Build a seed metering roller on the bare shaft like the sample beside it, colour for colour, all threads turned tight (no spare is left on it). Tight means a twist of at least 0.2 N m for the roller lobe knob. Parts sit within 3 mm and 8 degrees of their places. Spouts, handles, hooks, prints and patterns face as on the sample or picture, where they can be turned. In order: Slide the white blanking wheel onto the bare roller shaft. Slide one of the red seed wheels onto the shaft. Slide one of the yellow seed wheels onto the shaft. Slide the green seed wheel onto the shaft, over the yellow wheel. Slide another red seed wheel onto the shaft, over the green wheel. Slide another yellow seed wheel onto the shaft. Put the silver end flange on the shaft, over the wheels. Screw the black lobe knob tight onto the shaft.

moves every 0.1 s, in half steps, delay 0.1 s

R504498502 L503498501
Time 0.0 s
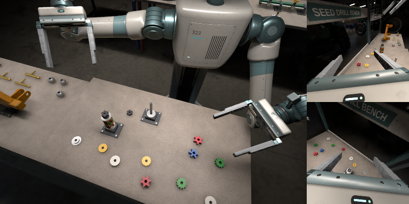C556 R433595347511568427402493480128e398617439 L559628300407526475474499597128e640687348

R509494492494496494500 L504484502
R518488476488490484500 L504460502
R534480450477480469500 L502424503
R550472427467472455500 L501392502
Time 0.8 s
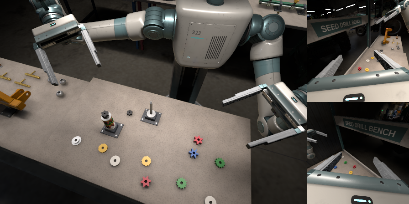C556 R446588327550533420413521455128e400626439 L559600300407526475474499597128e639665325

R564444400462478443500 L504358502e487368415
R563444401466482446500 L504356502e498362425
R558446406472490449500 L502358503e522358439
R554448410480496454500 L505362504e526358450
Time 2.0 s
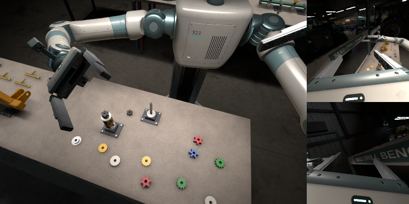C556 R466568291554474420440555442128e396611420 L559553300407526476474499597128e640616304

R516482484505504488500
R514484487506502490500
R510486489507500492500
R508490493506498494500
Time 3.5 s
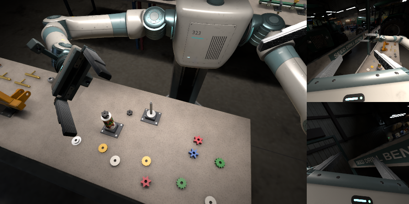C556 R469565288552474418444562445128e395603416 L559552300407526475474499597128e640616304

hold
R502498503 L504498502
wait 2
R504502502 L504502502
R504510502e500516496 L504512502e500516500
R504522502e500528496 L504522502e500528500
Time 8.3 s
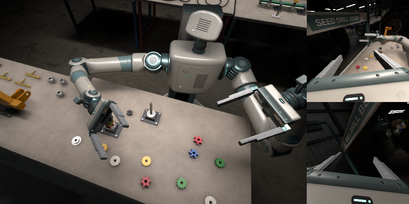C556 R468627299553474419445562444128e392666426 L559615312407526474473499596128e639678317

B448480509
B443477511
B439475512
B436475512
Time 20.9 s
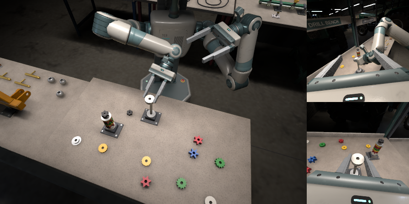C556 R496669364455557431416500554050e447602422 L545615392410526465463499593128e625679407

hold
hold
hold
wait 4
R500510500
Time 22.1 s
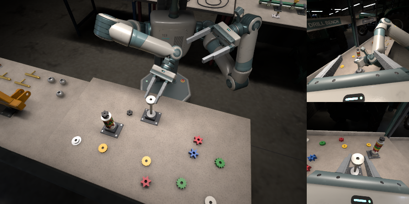C556 R496673364455557431416500554050e448604420 L545615392410526464463499593128e625678407

R498528502
R498532502
R498540502
R500558502e512530479
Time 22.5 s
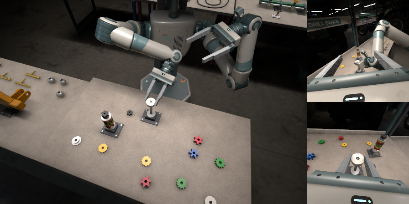C556 R496680365455557431416500554050e449608417 L545615393410526464463499593128e625678407

R500574502
R498584502
R498588502
R498582502
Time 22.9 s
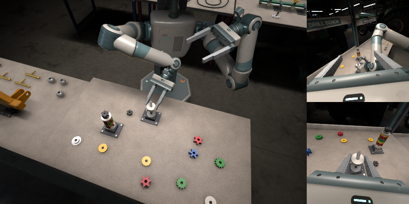C556 R496692364455557431416500554050e451615413 L545615392410526464463499593128e625678407

R498574502e515548474
R498556502
R498538502
R498520502
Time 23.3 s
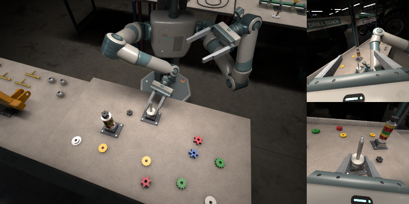C556 R496703365455556431416500554050e453622409 L545615392410526464463499593128e625678407

R498508502500500500521
hold
R500500502
hold
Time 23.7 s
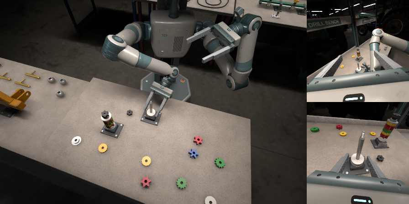C556 R496704365455556431416500554071e454623409 L545615392410526464463499593128e625678407

hold
R498498500
hold
hold
hold
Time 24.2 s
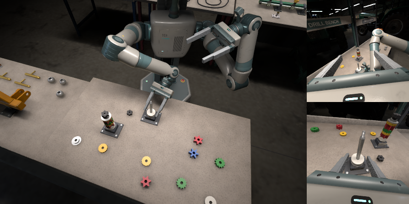C556 R496705364455557431416500554071e454623409 L545615392410526464463499593128e625678407

R511488520
R525476539
R550462556500498500500e550468505
R570458554500492500500e575444516
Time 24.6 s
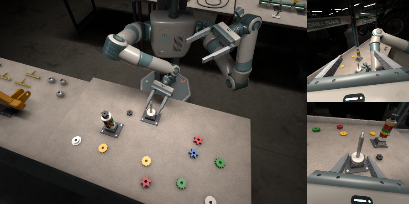C556 R500702369455557431416500554071e457621409 L545615392410526464463499593128e625678407

R590468516500480500500e573450514
R604484470502468500500e557474507
R609500432502460500500e534506494
R613506412502456500500e517532484
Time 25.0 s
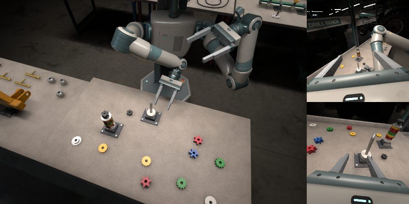C556 R516698368466557425409499541071e468614411 L546615392410526464463499593128e625678407

R614508406500456500500e512540481
R614508406500456498500e512540481
R614508406500454498500e515536484
R614508406500454498500e515534484
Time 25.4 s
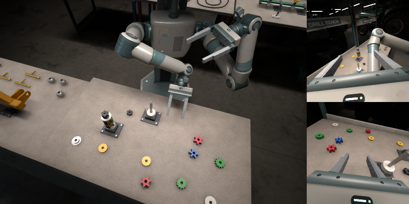C556 R536700352485558420402499517071e471620408 L545615392410526464463499593128e625678407

R612508408500454498500e519536485
R607506412500456498500
R596506425500460498500
R578504437500466498500
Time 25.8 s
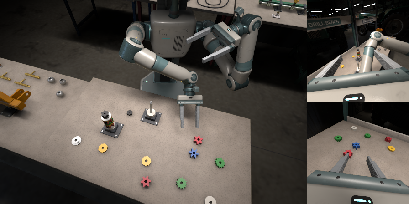C556 R556702335507558419400499490071e475625406 L546615392410526464463499593128e625678407

R559502452500476498500
R539500466500482498500
R523498482
hold
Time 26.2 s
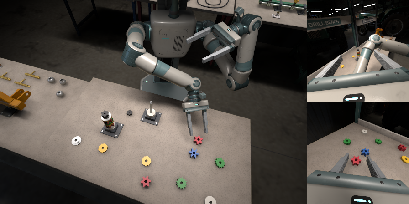C556 R563702330515559420402500481071e477629404 L546615392410526464463499593128e625678407

hold
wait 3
R498500500
hold
R496500501
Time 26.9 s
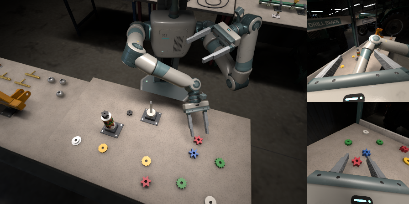C556 R563702330516558420402500480071e476630404 L546615392410526464463499593128e625678407

hold
hold
hold
hold
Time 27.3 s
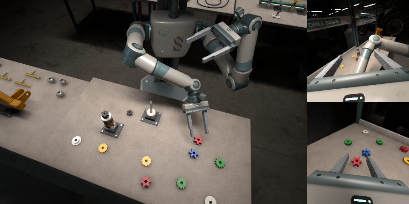C556 R563702330516558420402500480071e476630404 L546615392410526464463499593128e625678407

R501512494e510510498
R503526485498500500500e515520494
R504540481
R504544481
R501544487
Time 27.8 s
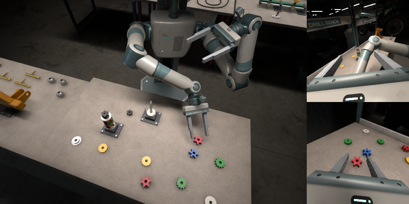C556 R563707327516558420402500480071e478634403 L546615392410526464463499593128e625678407

R501540494
R500532498
R498524502
R498514502
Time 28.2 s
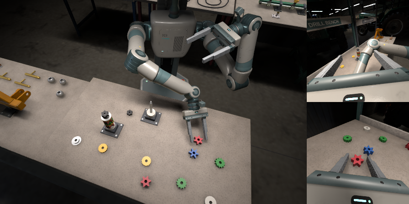C556 R564714325516558420402500480071e479639402 L546615392410526464463499593128e625678407

hold
hold
R498498502500500500474
hold
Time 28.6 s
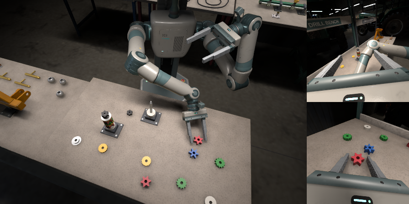C556 R564716326516558420402500480056e479640402 L546615392410526464463499593128e625678407

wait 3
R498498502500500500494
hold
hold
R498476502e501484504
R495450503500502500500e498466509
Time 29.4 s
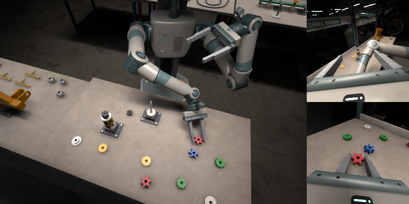C556 R564715326516558420402500480050e479639402 L546615392410526464463499593128e625678407

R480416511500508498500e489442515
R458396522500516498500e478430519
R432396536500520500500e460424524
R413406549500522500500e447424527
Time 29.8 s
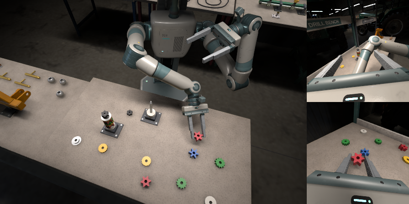C556 R558700329511558419401500487051e476628405 L546615392410526465463499593128e625678407

R400416556500522502500
R395420559500522500500
R395420559500522500500
R395422561500522500500e435436540
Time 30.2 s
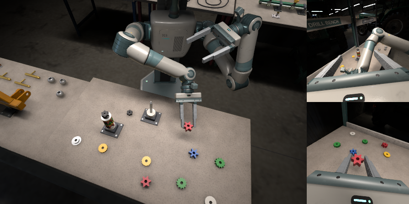C556 R542686338501557418400500499050e464616410 L545615392410526465463499593128e625679407

R393422562500524502500e434436544
R393422562500524502500e437438547
R391428562502524502500e433446548
R388438565502524500500e432452551
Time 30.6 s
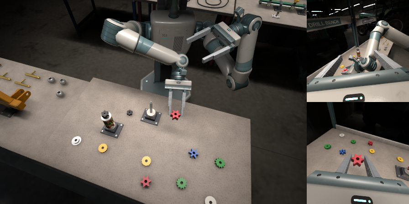C556 R524674348490557419401500512050e453605418 L545615392410526465463499593128e625679407

R386456567500524500500e429464547
R386474567500522500500e432476542
R398492558500520502500e440488532
R413502549500516502500e451494526
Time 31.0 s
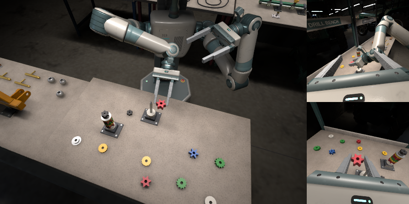C556 R504668360480558421403500525050e440599426 L545615392410526465463499593128e625679407

R437506537500512500500
R457504526500508500500
R475502516
hold
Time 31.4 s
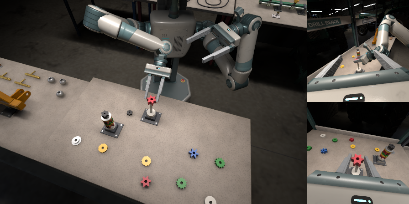C556 R497669364476558422404500529050e435599429 L545615392410526465463499593128e625679407

hold
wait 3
R502498502
hold
hold
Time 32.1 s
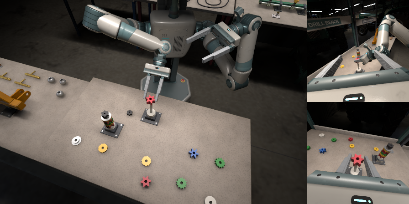C556 R497669364476558422404500530050e435599429 L545615392410526464463499593128e625679407

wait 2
R501504504500502500500
R499512504502504502500
R499520504
R499524504
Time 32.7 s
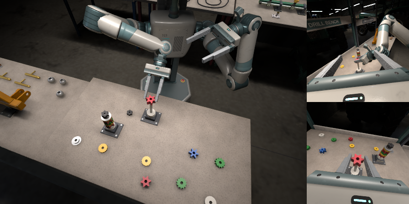C556 R497671364475558423405499531050e436600428 L545615392410526464463499593128e625679407

R501526504
R500530502
R500542502e510522479
R498558502e510530473
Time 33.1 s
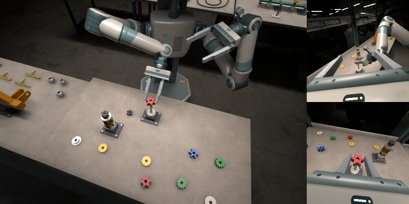C556 R497677364474558423405499531050e437602425 L545615393410526464463499593128e625678407

R498574502e515540466
R498582502e513550460
R498580502e516550461
R498572502e515546466
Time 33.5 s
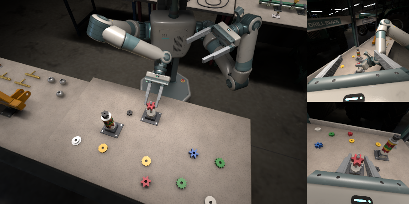C556 R497688364474558423405499531050e440609419 L545615392410526464463499593128e625678407

R498554502e511538475
R498538502e506528482
R498520500
R498508500500500500521
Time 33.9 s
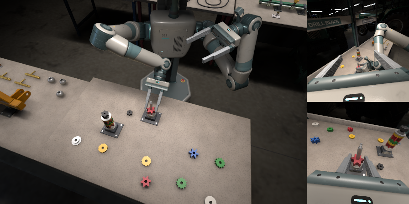C556 R497697364474558423405499531050e441614416 L545615392410526464463499593128e625678407

R498502500
hold
hold
hold
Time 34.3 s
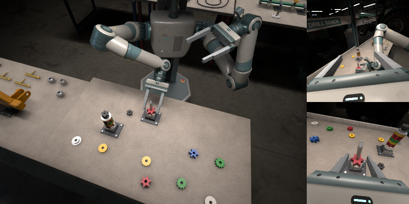C556 R497698364474558423405499531071e441615416 L545615392410526464463499593128e625678407

hold
R501474506
R502446510
R504408516e488444538
R504382519e485428551
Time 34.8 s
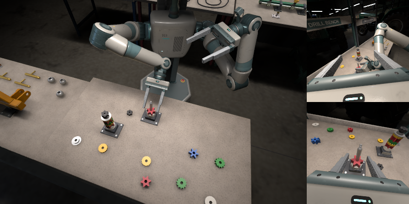C556 R497691365474558423405499531071e440610419 L545615392410526465463499593128e625679407

R506366519e485420559
R506366509e482432557
R501396469500492500500e465464543
R494434421502482500500e450502524
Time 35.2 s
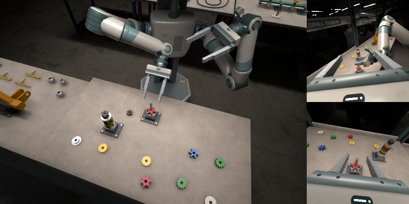C556 R498670366475559423405499530071e437598429 L545615393410526464463499593128e625679407

R488474384502474500500e443536503
R486504368502470500500e446554488
R488530367502470500500e457566475
R491548373502470500500e468574466
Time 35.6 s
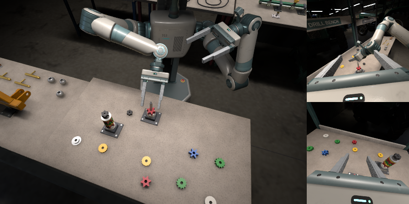C556 R496668345487561421401499515071e428605428 L545615392410526464463499593128e625679407

R492564377502470500500e475578463
R493572381500470500500e481578463
R490580383500470498500e488580464
R489582390502468498500e492580465
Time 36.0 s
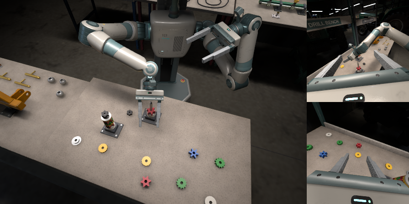C556 R495680325501562421400499498071e425617422 L545615392410526464463499593128e625678407

R486586396502468500500e494580466
R485588407502468500500e499576467
R486584423500472500500e502570471
R488572439500474498500e503558477
